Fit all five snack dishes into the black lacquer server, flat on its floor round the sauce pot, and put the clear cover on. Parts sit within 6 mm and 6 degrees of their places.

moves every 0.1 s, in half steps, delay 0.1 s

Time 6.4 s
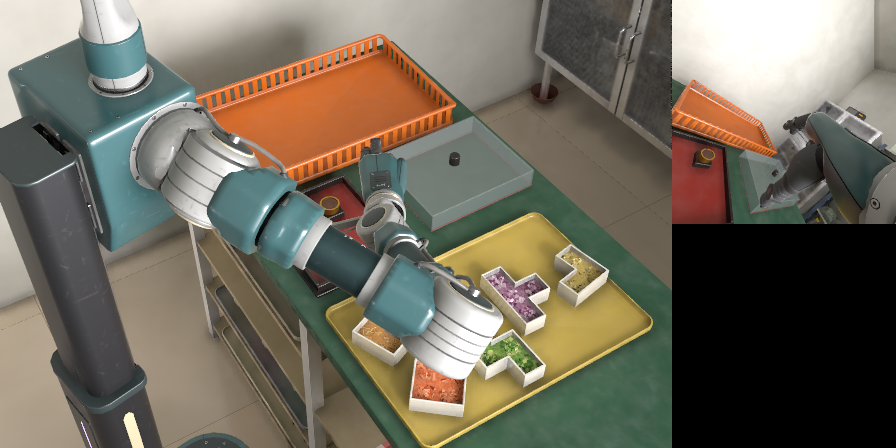C546 R509777540506579561490440579096t515488623i524605624m506606625r490540566l478539560e526720422

R563490398465498501500e471420426
R556486398466502503500
R548486398467508504500
R541486398469512503500
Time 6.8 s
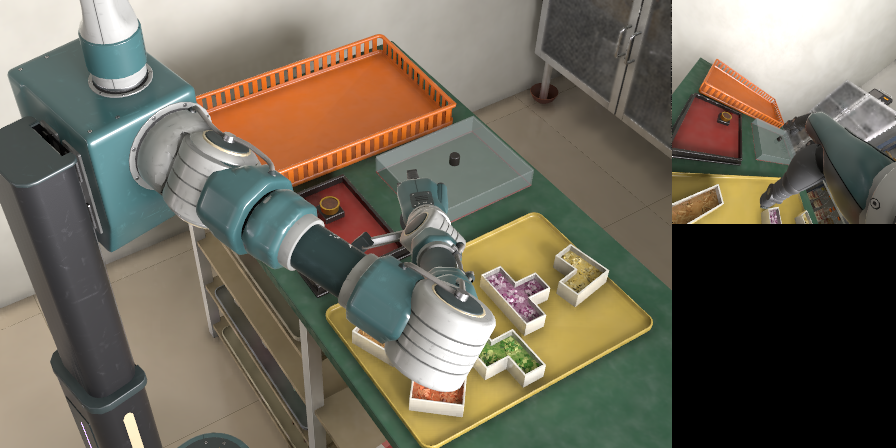C546 R524775516505592539491462592096t515488623i524605624m506606625r490540566l478539560e520703406

R536486401470514505500
R528484406473514506500
R522484415475516506500e451470457
R514486422478516507500e450482459
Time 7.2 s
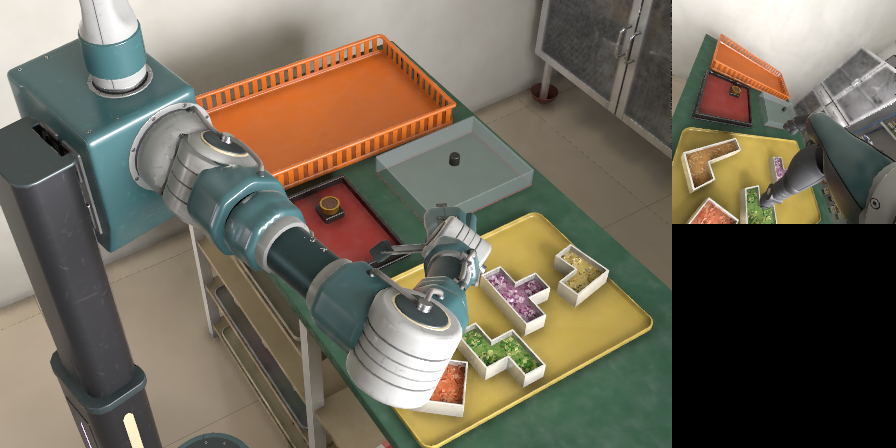C546 R532772493505598518502482598096t515488623i524605624m506606625r490540566l478539560e509692394

R510488430483516506500e453486468
R506490439484514505500e459490474
R502492451486512504500
R502492463491508504500
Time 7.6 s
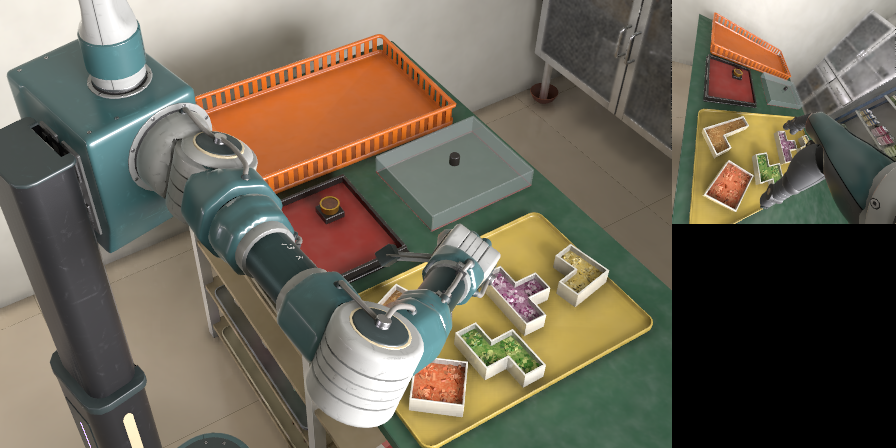C546 R534770478501600505514495599096t515488623i524605624m506606625r490540566l478539560e499689387

R500496474492506503500
R499498487
hold
hold
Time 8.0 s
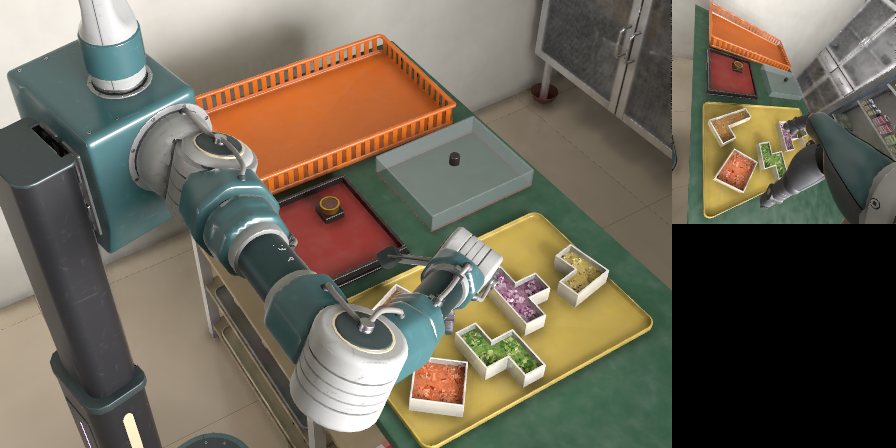C546 R534769473500600500518500598096t515488623i524605624m506606625r490540566l478539560e495687385

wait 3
R497498502
R495498503
hold
hold
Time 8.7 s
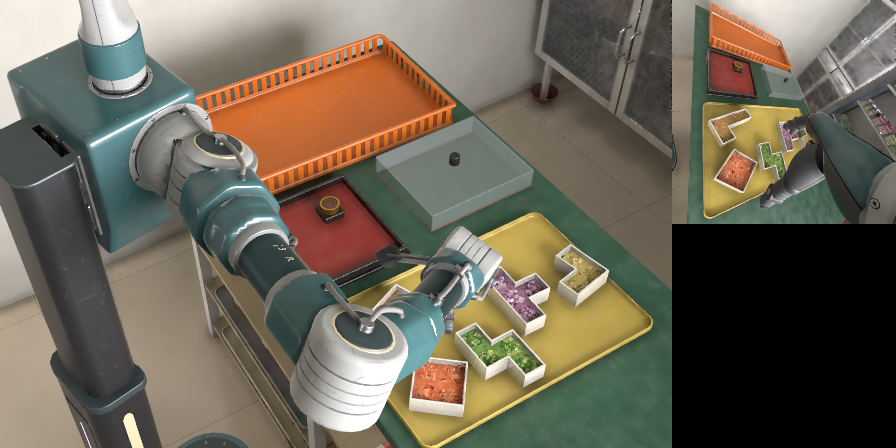C546 R534769473500600500517500598096t515488623i524605624m506606625r490540566l478539560e495687385

hold
R498502501
R498510501e499514498
R497520502e496526498
R497530502e496536498
R496540500e497542499
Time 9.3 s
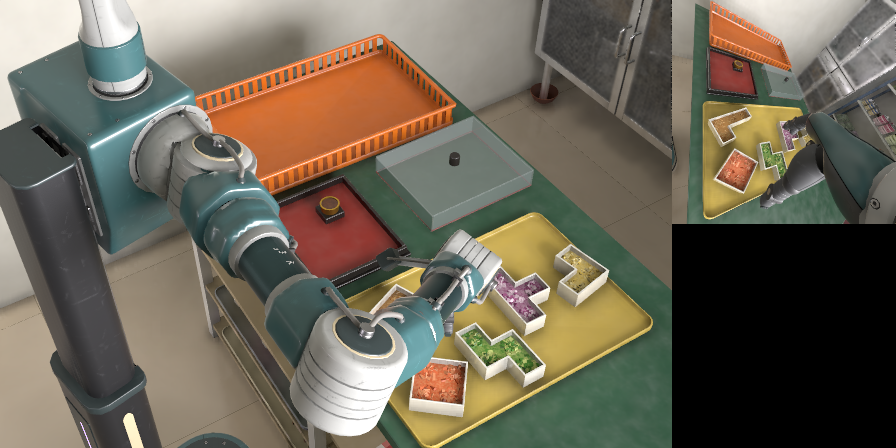C546 R534771473500600500517500598096t515488623i524605624m506606625r490540566l478539560e495689384

R498548501e499548498
R498556501e503550501
R497554502e504546502
R497548502e502542503
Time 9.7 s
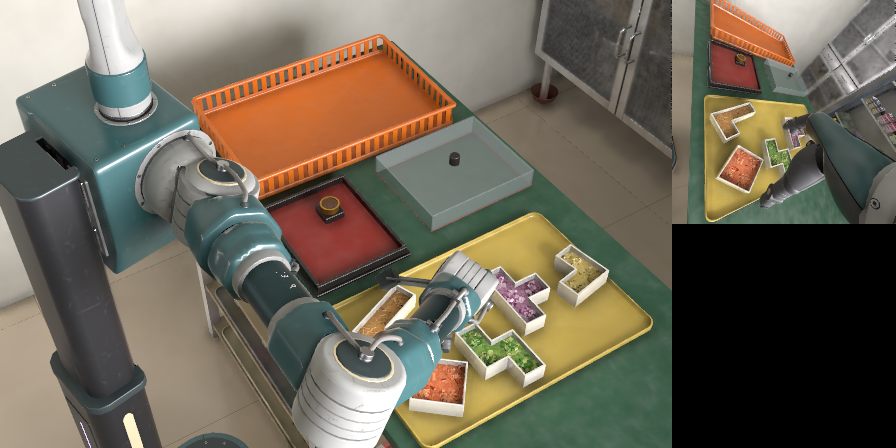C546 R534782473500600500517500598096t515488623i524605624m506606625r490540566l478539560e495700385

R497544502e500546500
R498540501e498542501
R498542501e500544500
R497542502e499542498
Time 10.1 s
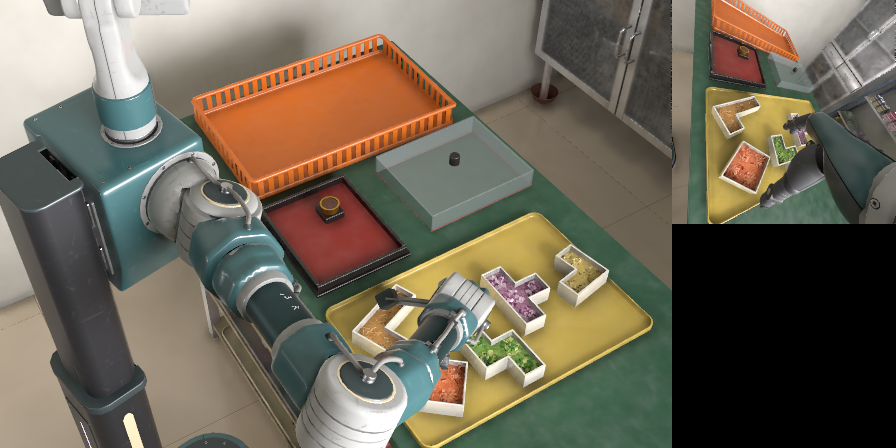C546 R534792473500600500517500598096t515488623i524605624m506606625r490540566l478539560e496709385

R497536502500502500500e498540501
R498540501e498542501
R498546501e500546500
R498544501e500548500
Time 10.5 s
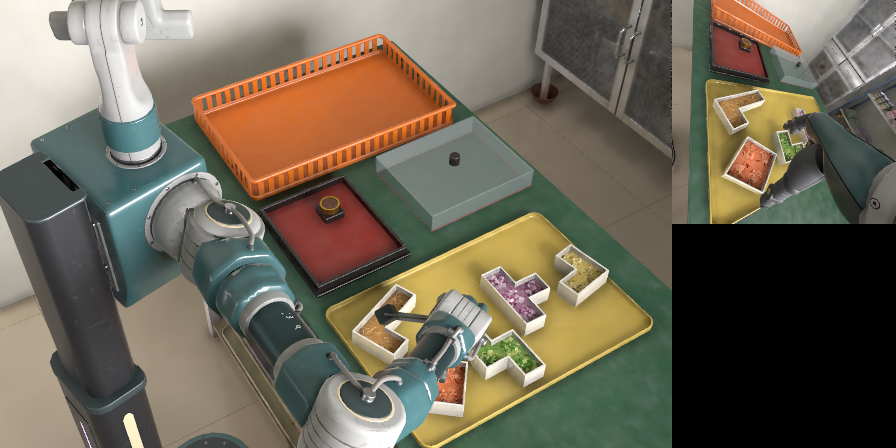C546 R534801473500600500518500598096t515488623i524605624m506606625r490540566l478539560e496718385

R497536502e498538501
R497536502e500538500
R497536502e499538498
R498530501e498532501
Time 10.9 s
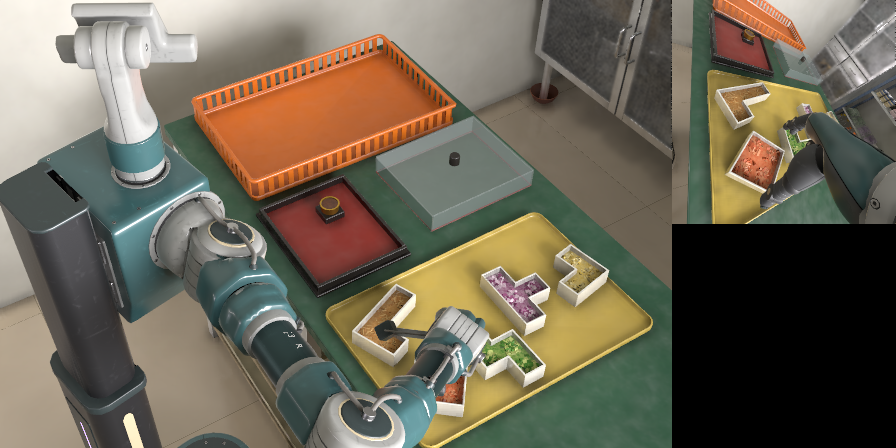C546 R534810473500600500518500598096t515488623i524605624m506606625r490540566l478539560e496727385

R498532501e497536499
R498528501e493542497
R498518501e496528498
Re500508500
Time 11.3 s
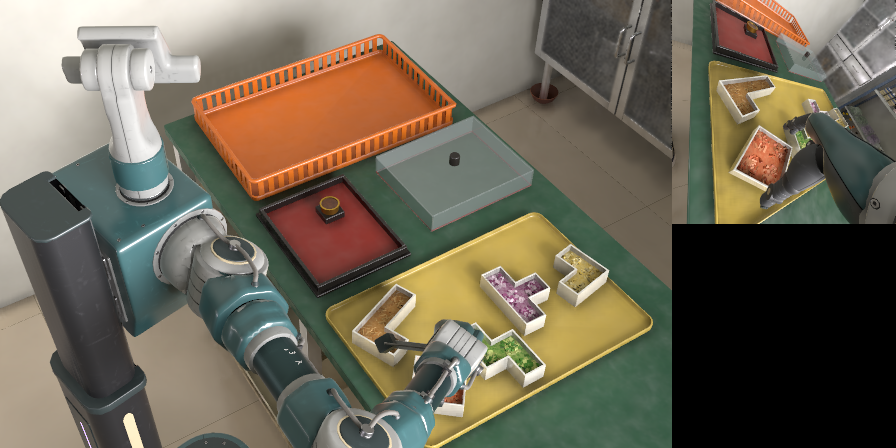C546 R534817473500600500518500598096t515488623i524605624m506606625r490540566l478539560e495735384

Re500500500
hold
hold
hold
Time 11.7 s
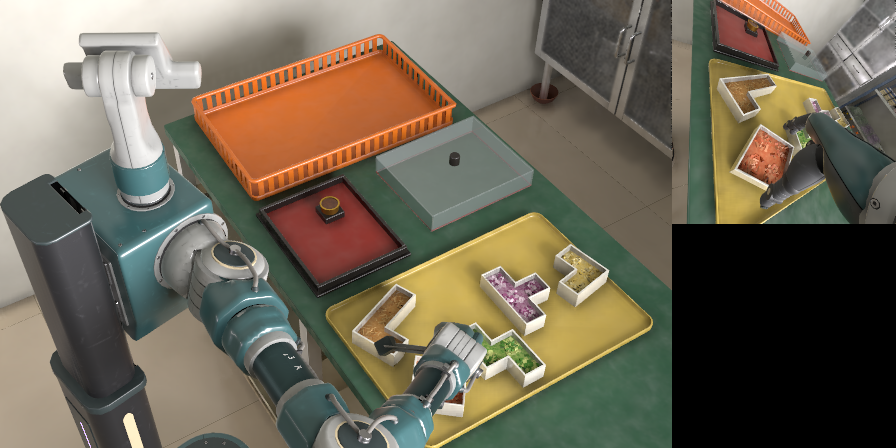C546 R534818473500600500518500598096t515488623i524605624m506606625r490540566l478539560e495736384

R500504504498498501500
R503508505497496502500
R502516503
R499524503
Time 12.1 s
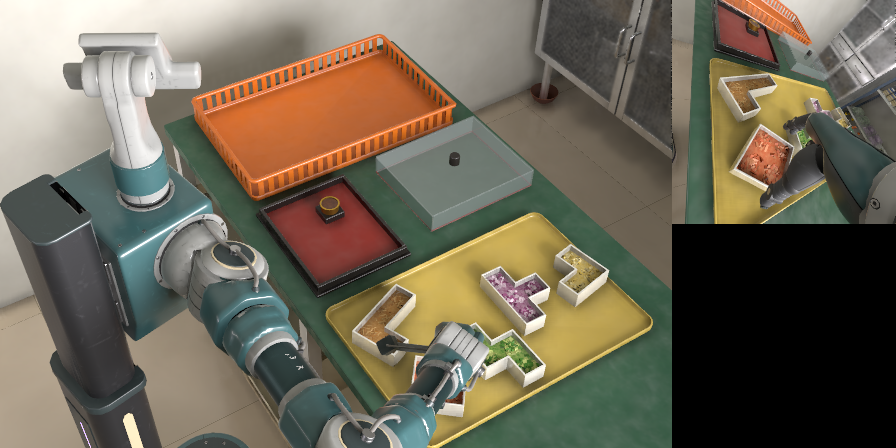C546 R535819473499600499517501599096t515488623i524605624m506606625r490540566l478539560e496737385

R497528502
R498526501t500502501i500498501m500497500
R498522501t500506502i500495502l501500499
R498516501t500502501i500495501m500498500
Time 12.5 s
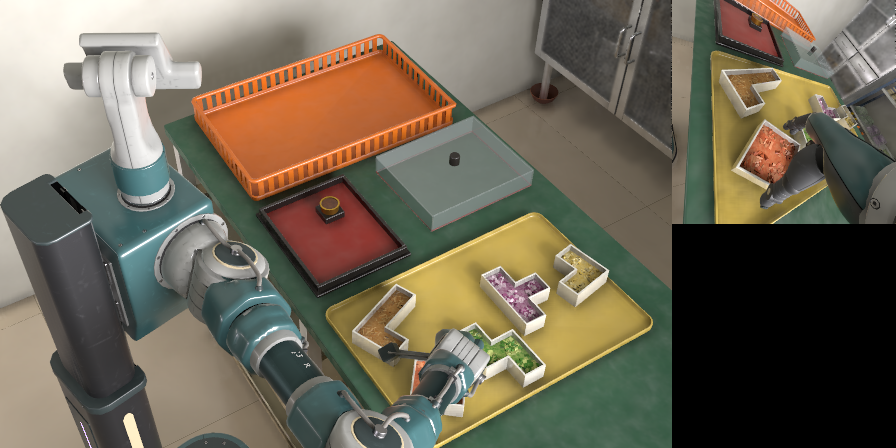C546 R535825473499600499517501599096t515488623i524605624m506606625r490540566l478539560e499738387

R498510501t500505501i500491500m500494500
Rt500509500i500501500m500489500
Rt500508502i500499501m500497501
R497500502t500522504i499492503m500494501r500501498l500500498
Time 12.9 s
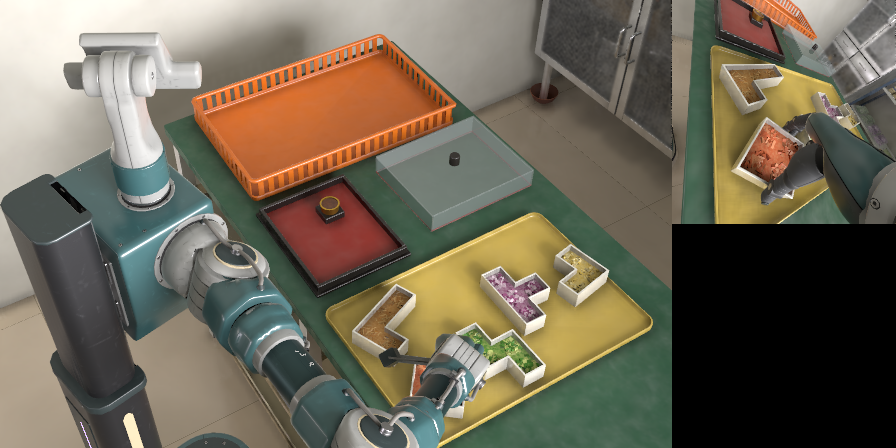C546 R535827473499600499517501599092t515492624i524599625m506599625r490540566l479539559e500738387

Rt501536504i499481503m500486500r500500497l500500497
Rt501540501i499479503m500481499l501500497
R497502502t502539500r500500497l501501497
Ri499480502m500481499r500500497
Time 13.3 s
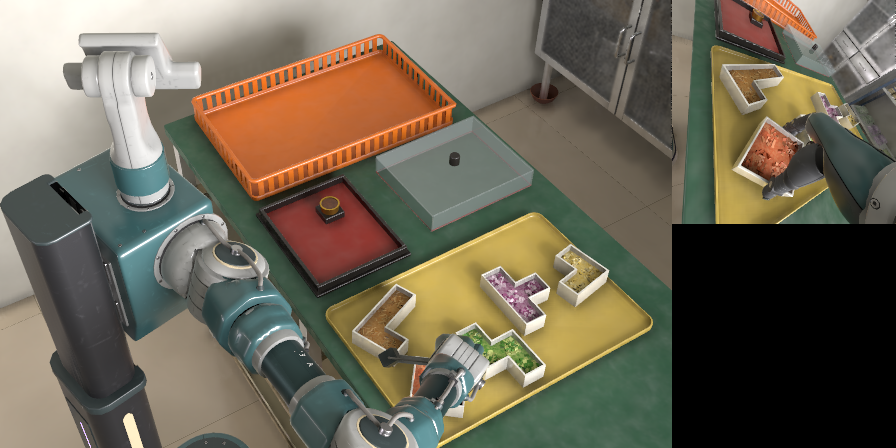C546 R535827473499600499517501599086t515497626i524599626m506598626r490540563l479539557e500738387

Rl500500498
Rr500500497l500500498
R498498501
R498484501r500501497l500501498
R496466505
R491444515500498500500
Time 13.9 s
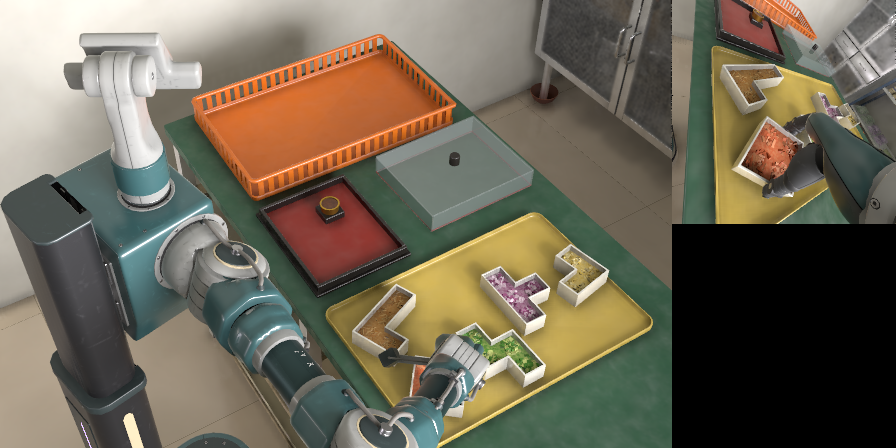C546 R535826473499600499517501599085t515498626i524599626m506598626r490540559l479540553e499738387

R483434532500494500500t501537500r500501499l500501499
R471440562500488500500
R462458586500484500500
R459476600500482500500r500501499l500501499
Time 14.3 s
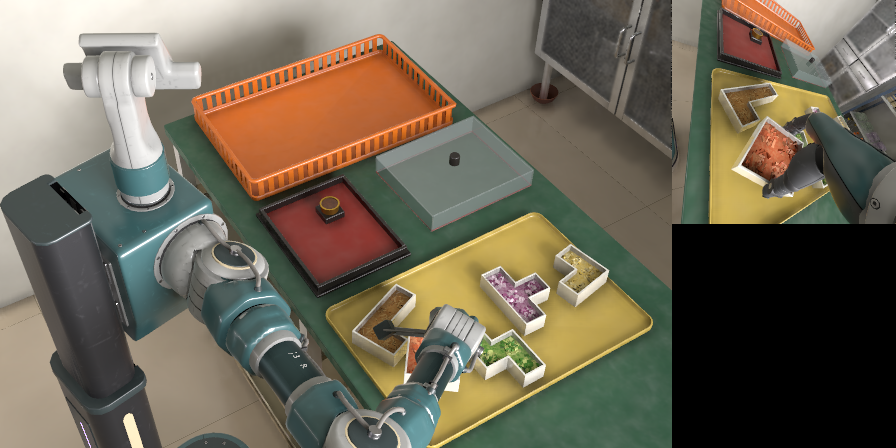C546 R532814480499600499512501599085t515498626i524599626m506598626r490541557l478541552e500738387

R456488602501482502500
R452496602501482502500
R450500601500482500500
R448498600500484500500e569528586
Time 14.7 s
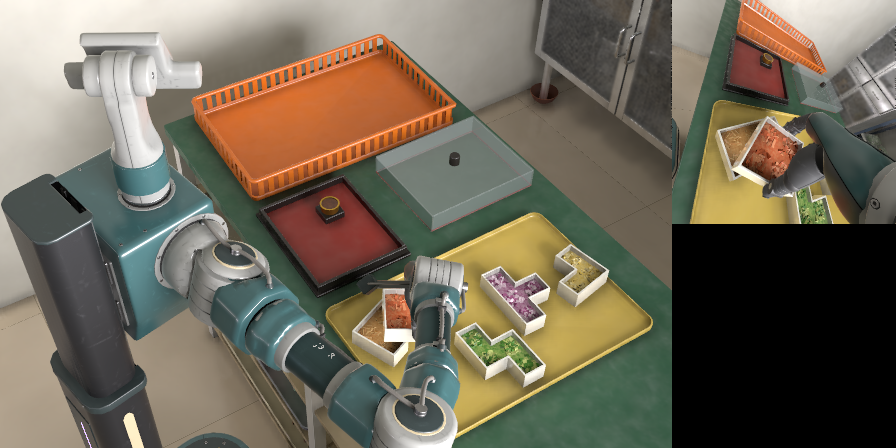C546 R523811502498600499499501600085t515498626i524599626m506598626r490542556l478542551e515744400

R447498598500484500500e564522592
R444498595502484499500e555522600
R442500594502484499500
R438498592502482499500
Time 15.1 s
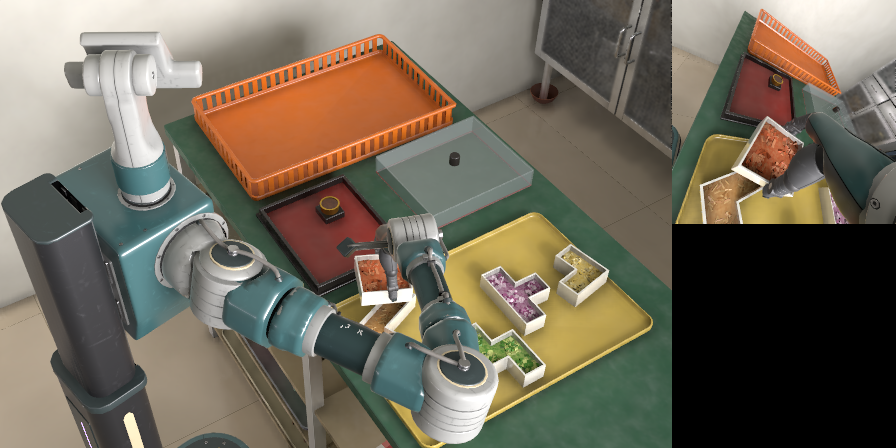C546 R512811524499600499486501599085t515498626i524599626m506598626r490542556l478542551e530750421

R438498592500482500500
R434498590500484500500
R433498588503484501500e513514613
R430498587503482501500
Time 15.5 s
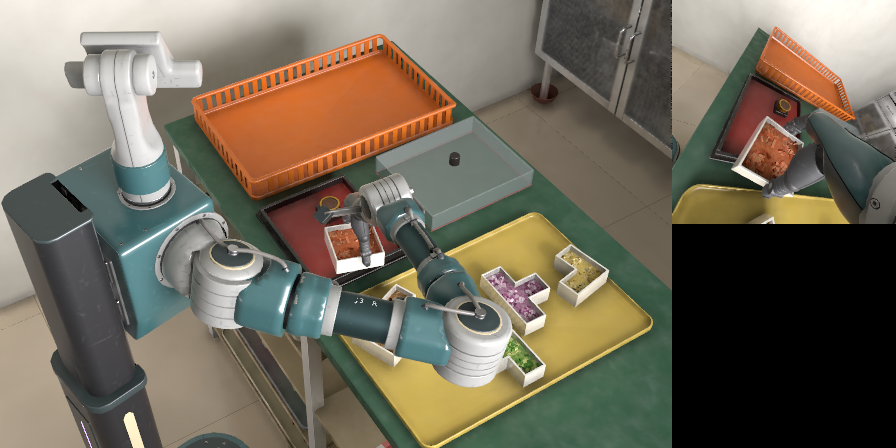C546 R499811544499600498474501596085t515498626i524599626m506598626r490542556l478542551e537756446

R432498586500482500500
R429500586500482500500
R430502583502482499500
R434506575502484499500e476510596
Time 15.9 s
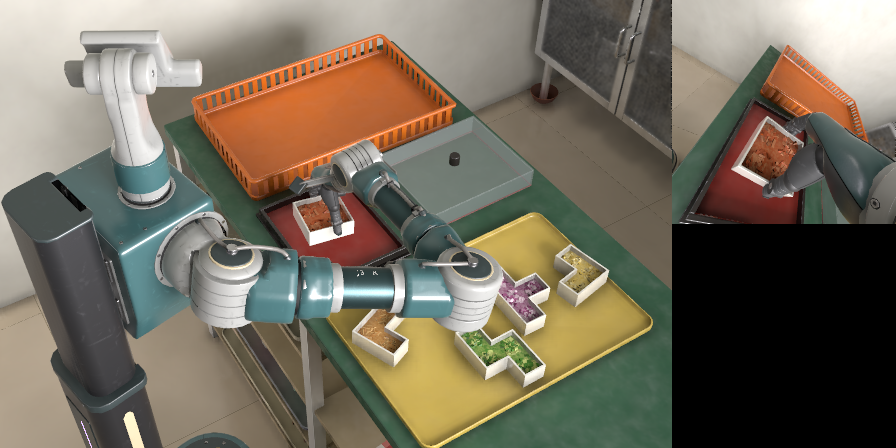C546 R485812563499600498461501592085t515498626i524599626m506598626r490542556l478542551e536759471

R444510564503486501500e475506580
R461514546503488501500
R475518528
R489512512500498500500
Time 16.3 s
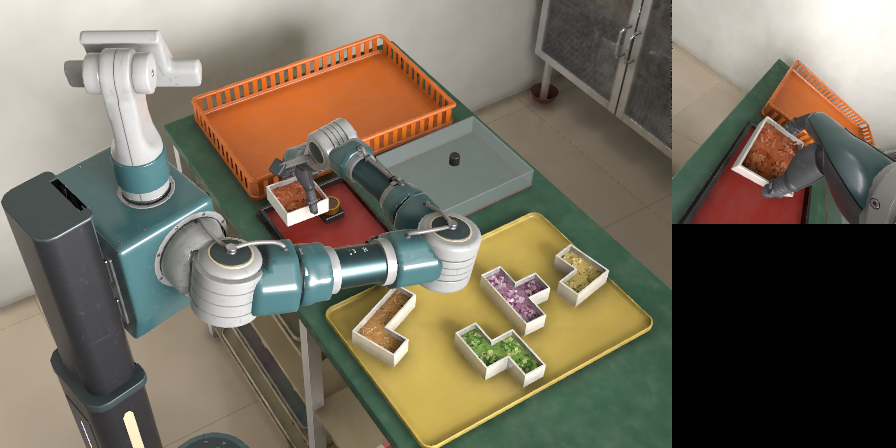C546 R473814577499600499451500587085t515498626i524599626m506598626r490542556l478542551e531760489

hold
hold
hold
R497500499
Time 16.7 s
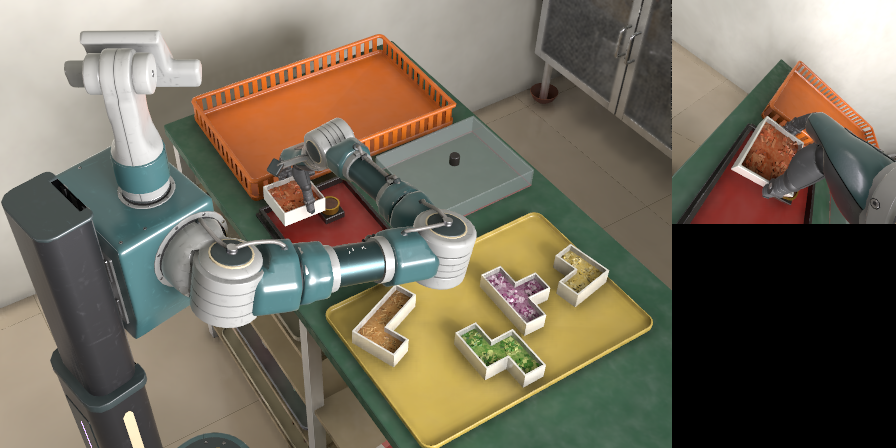C546 R472816579499600499450500587085t515498626i524599626m506598626r490542556l478542551e530762491

hold
R495500496502500496500
R492498495505500492500
R493502497505500492500
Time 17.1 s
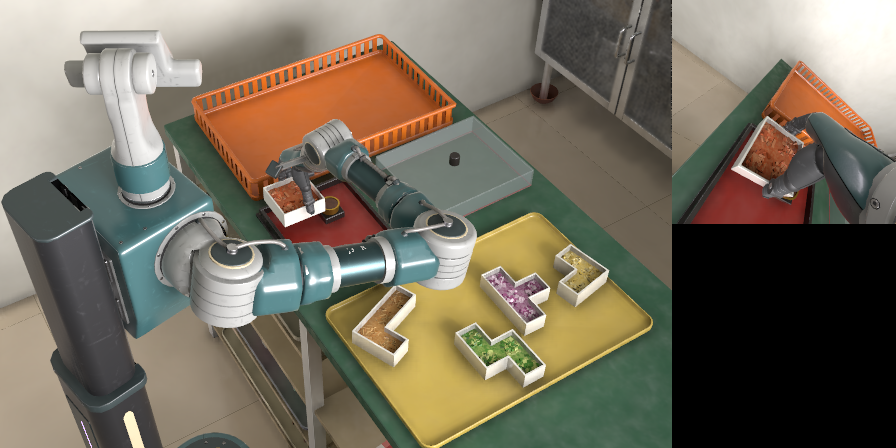C546 R471816578500600500450500587085t515498626i524599626m506598626r490542556l478542551e530762490

R497506499
R497510499t501536500i499480502m499481499r499501499
R497510499
R497508499
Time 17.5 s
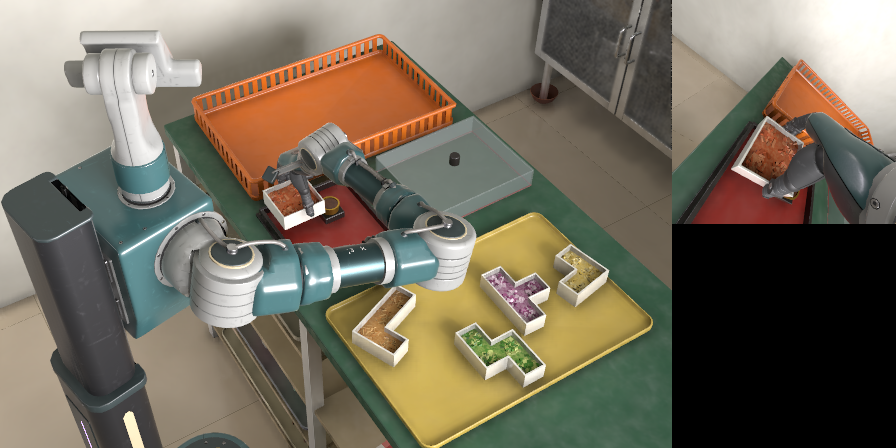C546 R471817578503600502450500587085t515498626i524598626m506598626r490543556l478542551e530762490

R498508501
R498508501
R497508499
R497508499
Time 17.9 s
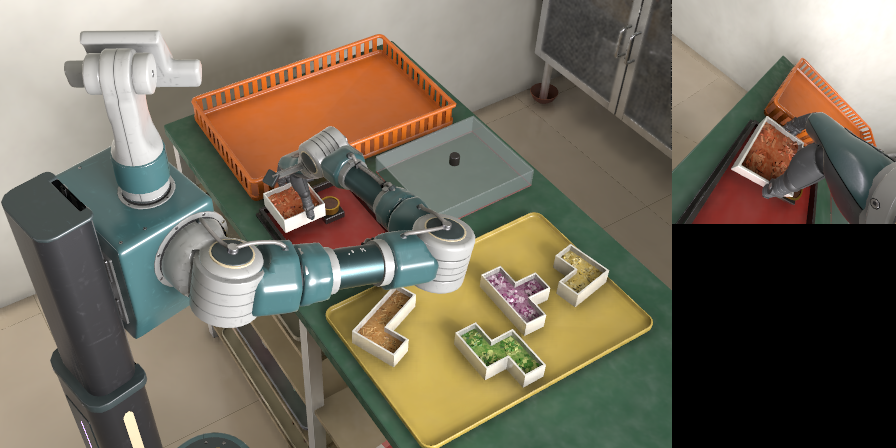C546 R471820578503600502450500587085t515498626i524598626m506598626r490543556l478542551e530763490

R497510499
R497510499
R497508499
R497508499
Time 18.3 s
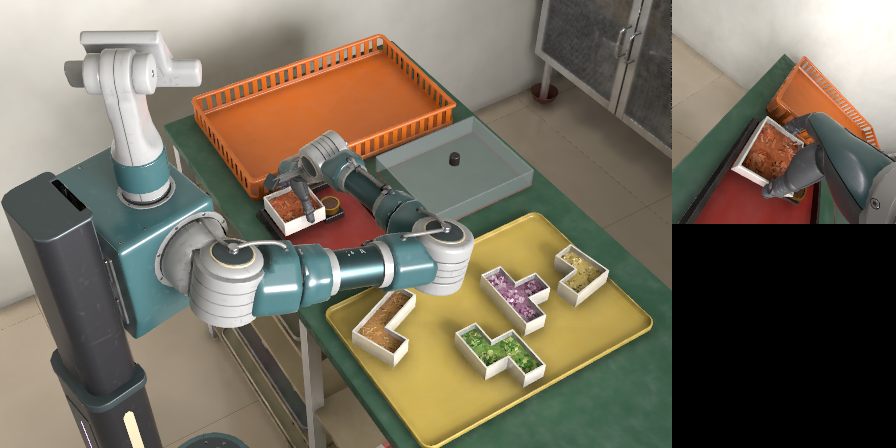C546 R471822578503600501450500587085t515498626i524598626m506598626r490543556l478542551e530765490

R496508500
R496508500
R497506502
R497506502
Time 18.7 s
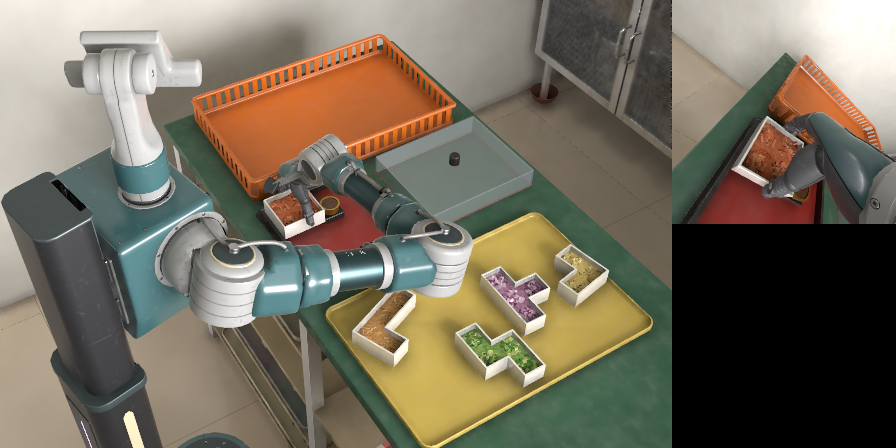C546 R471824578503600501450500587085t515498626i524598626m506598626r490543556l478542551e529766490

R494506502
R496508500
R497508499
hold
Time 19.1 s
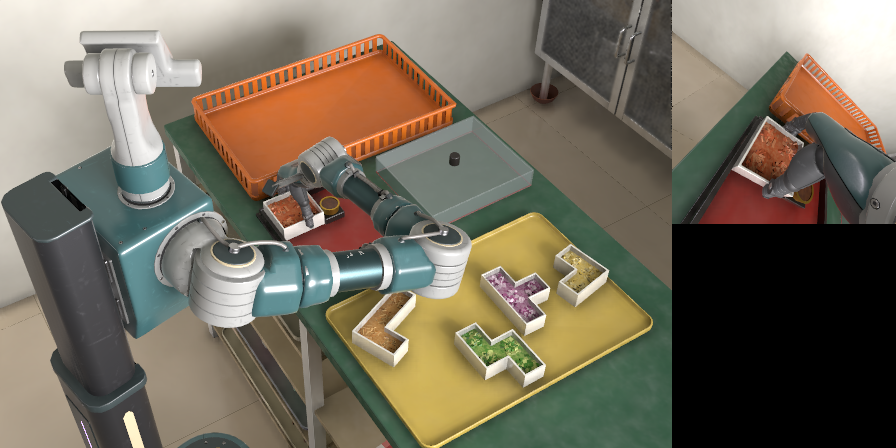C546 R471826578503600501450500587085t515498626i524598626m506598626r490543556l478542551e529767490

hold
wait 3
R497500499t501535500
hold
hold
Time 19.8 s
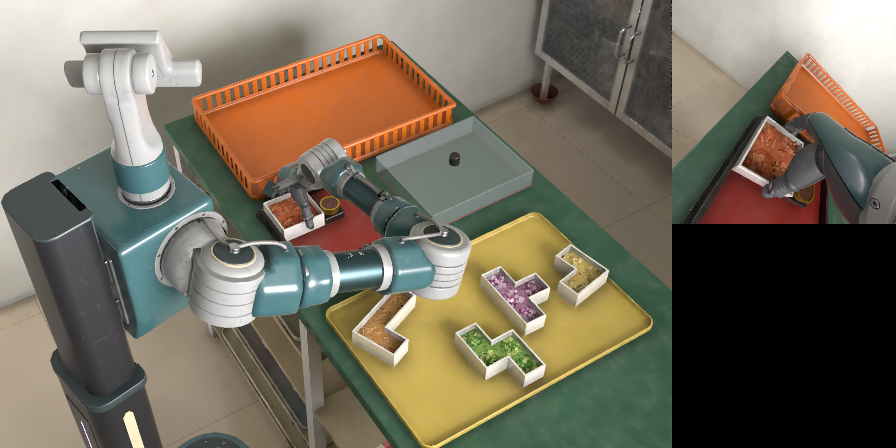C546 R471826578503600501450500587085t515498626i524598626m506598626r490543556l478542551e529768490

hold
Rt500518502i500490502m499490500
R497500499500498500500t500501500i500500501m500500501
Rt500499500i500501500m500501500
Rt500499500i500501500m500502500
Rt500499500m500502500
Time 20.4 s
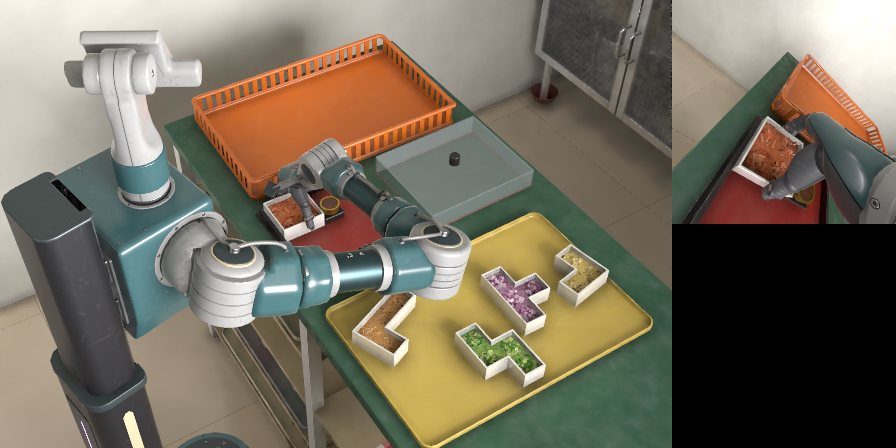C546 R471826578503600502449500586090t515495625i524601626m506599626r490543556l478542551e529768490

Ri500501500
Ri500501500m500502500
hold
R497492499
R497476499
R500454500500502500500
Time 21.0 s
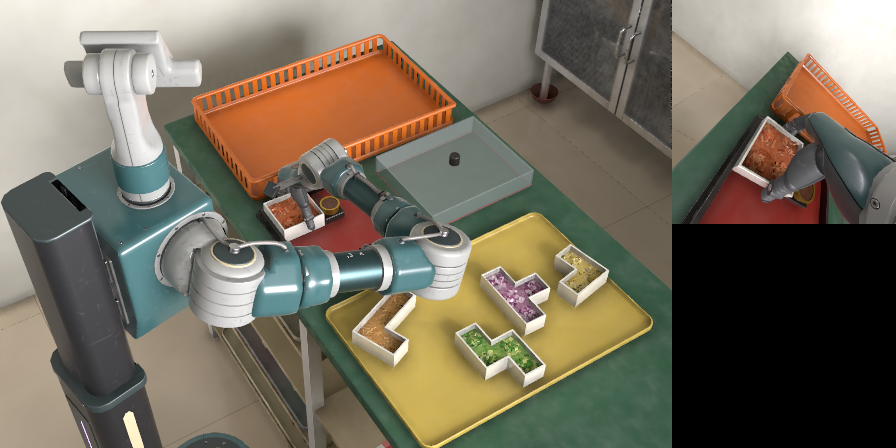C546 R471826578503600501449500586093t515494625i524603625m506602626r490543556l478542551e529767490

R505436497500504500500t500498500m500502500r500499502l500500502
R525436484499512498500t500495498i500503499m500504499r500498506l501498505e519458478
R556454469498526501500t500495498r500499504l501497506e525466451
R577476458498534501500t500496499i500503499r500499507l500499503
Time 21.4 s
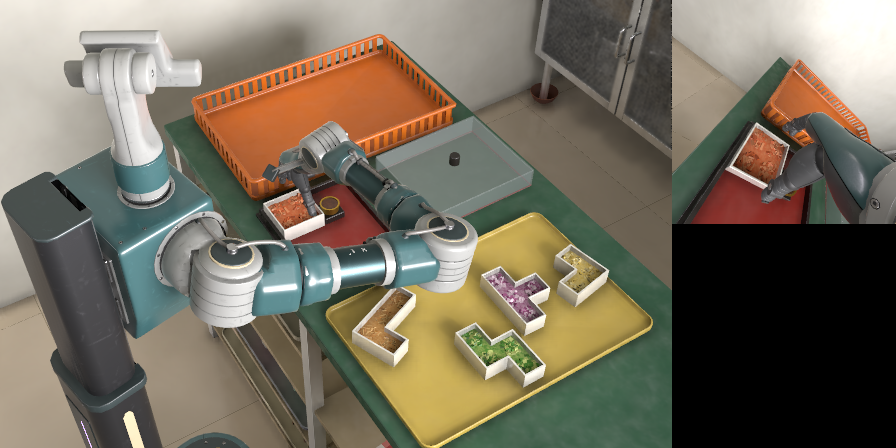C546 R473814577503600501453500588096t515492624i524603625m506603626r490542558l478542553e531761488

R584490453500536500500m500501500l500500502
R583496456500538500500r500499505l500500502
R582500457498538501500r500500502
R582504457498538501500r500500501
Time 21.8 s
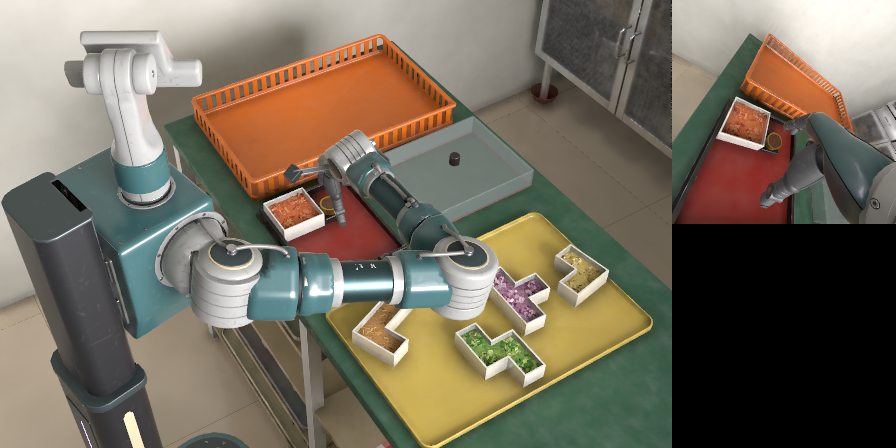C546 R492811567502600501479500598096t515489623i524606624m506606625r490541565l478540557e536758472

R583504456500538500500l501500501
R582502454500536500500e502490432
R582502454500536500500e500488436
R583502456499538498500l500499501e497494440
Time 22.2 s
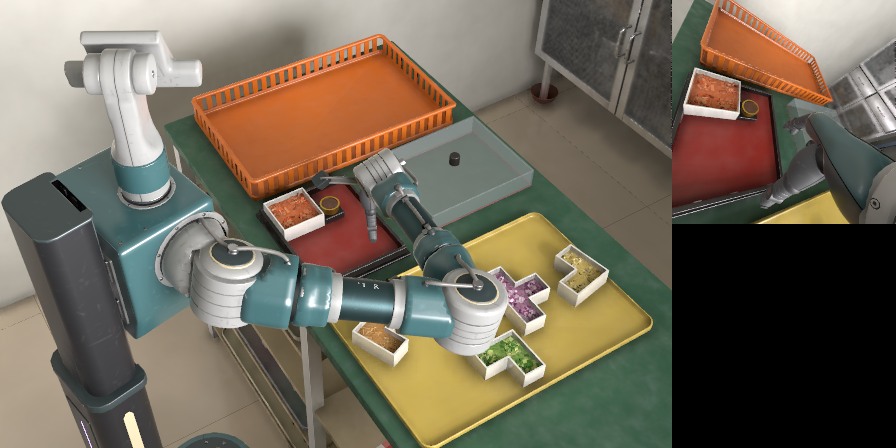C546 R510811557501600500507500600096t515488623i524606624m506606625r490540566l478540558e537758456

R583502456499538498500e495496444
R582502457500538500500e494492449
R583502456500538500500
R582502454498536501500
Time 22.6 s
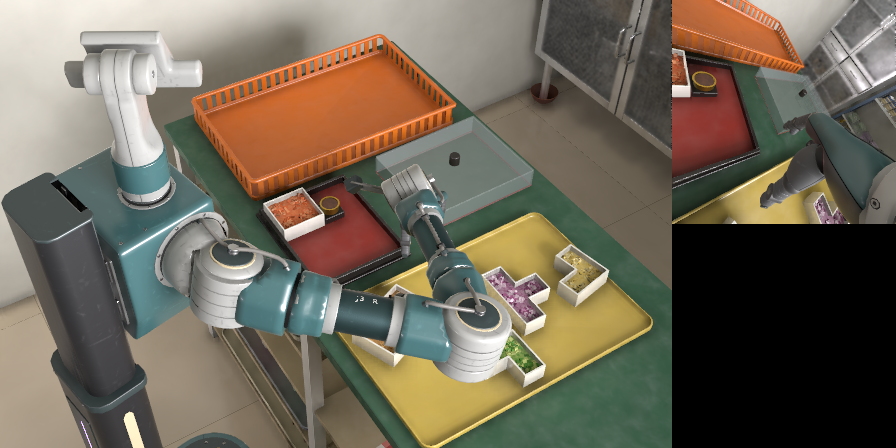C546 R529812547501600499535500594096t515488623i524606624m506606625r490540566l478539559e536756444

R582502454500536500500
R582502457500538500500
R583502456500538500500l501500500
R583502456500538500500
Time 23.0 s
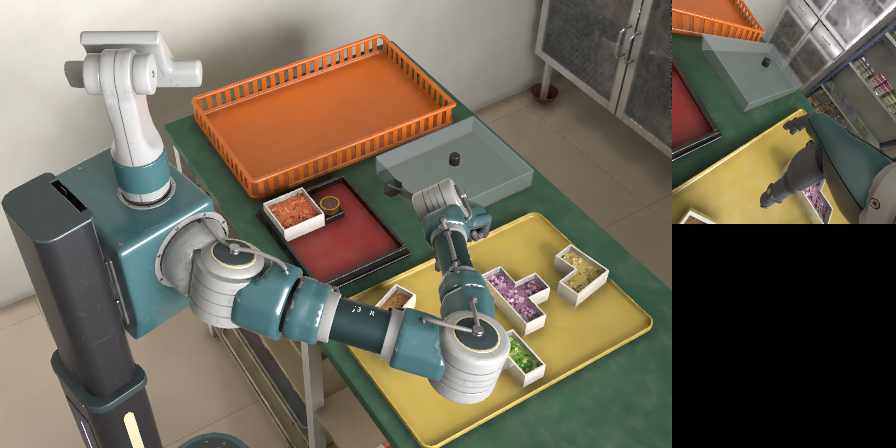C546 R547813537500600499560501580096t515488623i524606624m506606625r490540566l478539559e535755435

R582506454500538500500e495492482
R579508457500536500500
R571512462500532500500
R554518470500524500500
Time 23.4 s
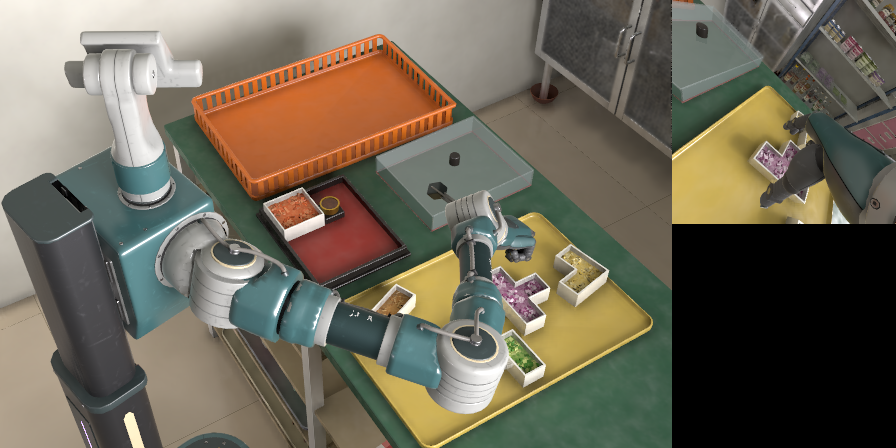C546 R566814528499600499580501561096t515488623i524606624m506606625r490540566l479539559e533754431

R535522480499516498500
R518516491499510498500
R505506497
hold
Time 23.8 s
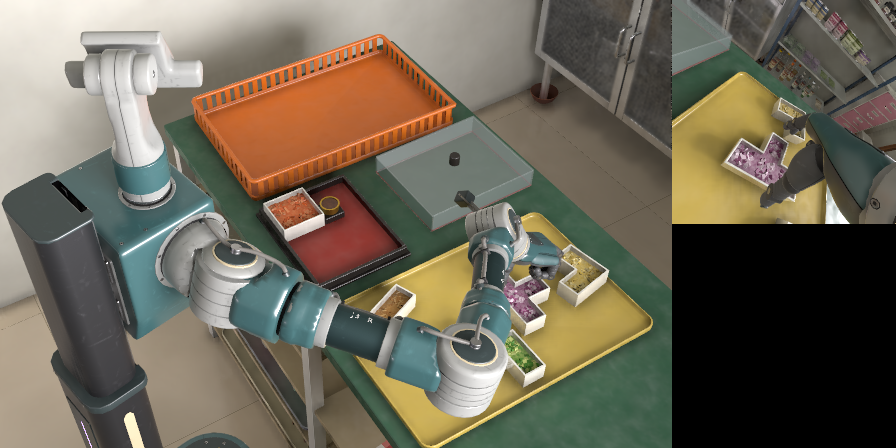C546 R575818523499600499587502549096t515488623i524606624m506606625r490540566l479539559e533756431

hold
hold
hold
R496502505502500499500
R495506508
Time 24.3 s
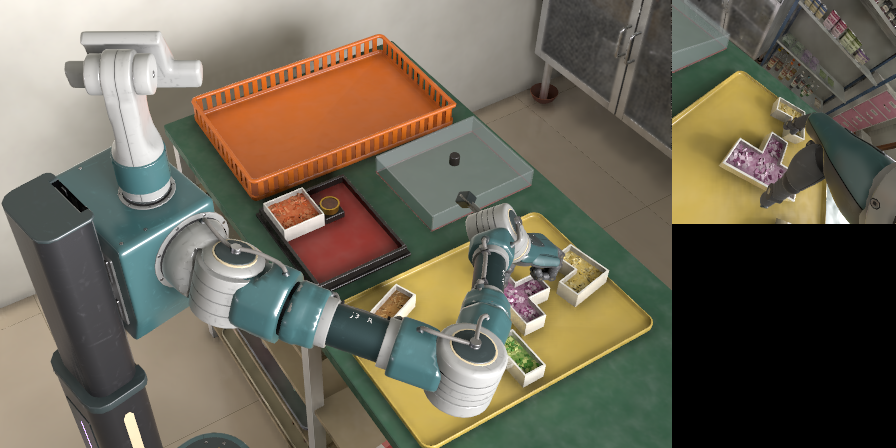C546 R575819523499600499587501549096t515488623i524606624m506606625r490540566l479539559e533756431

R496514505
R497522502
R496526500
R497526499t500502501i500498501m500498500
